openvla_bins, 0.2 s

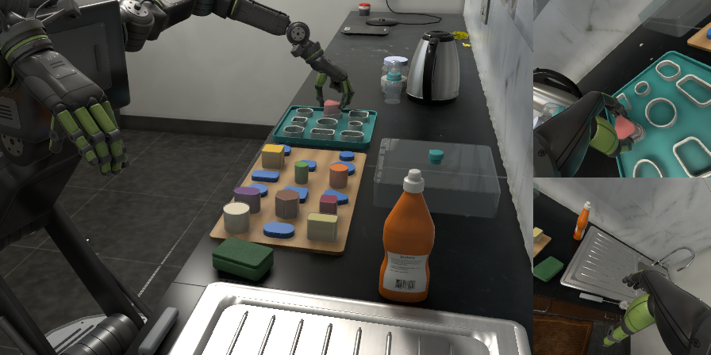R -242 -33 801, 1 90 43, 87 21 -46, 96, tips 15 -12 123, 21 106 124, 4 106 125, -13 107 122, -28 104 102. L 189 -214 1723, 2 90 43, -96 -10 25, 42, tips 14 -18 124, 24 -72 125, 6 -78 125, -10 -43 56, -22 -42 51. Base. Camera 602, -1 -90 -43

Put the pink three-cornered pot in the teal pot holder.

128 128 128 128 128 128 255 128 128 128 128 128 128 128 128 128 128 128 128 128 128 128 128 128 128 128 128 128 126 128 129 128 128 127 128 128 127 128 128 128 128 128 128 128 128 128 128
